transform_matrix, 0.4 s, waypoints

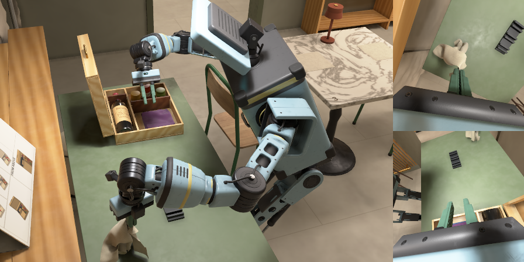R 476 -132 201, -9 69 -72, 99 12 -1, 24. L 570 491 217, 6 -12 -99, -90 -44 0, 2. Base. Camera 546 1307 1192, -14 -77 -62, -99 16 3
right matrix: -0.080 0.993 -0.091 0.476 0.711 0.121 0.693 -0.132 0.699 -0.009 -0.715 0.201; gripper: 0.024
left matrix: 0.433 -0.899 0.059 0.570 -0.891 -0.437 -0.123 0.491 0.137 0.001 -0.991 0.217; gripper: 0.002
base: 0.000 0.000 0.000

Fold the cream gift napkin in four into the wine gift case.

right matrix: -0.053 0.995 -0.083 0.477 0.630 0.098 0.771 -0.118 0.775 -0.011 -0.632 0.206
left matrix: 0.400 -0.914 0.074 0.562 -0.899 -0.407 -0.161 0.465 0.177 -0.003 -0.984 0.294
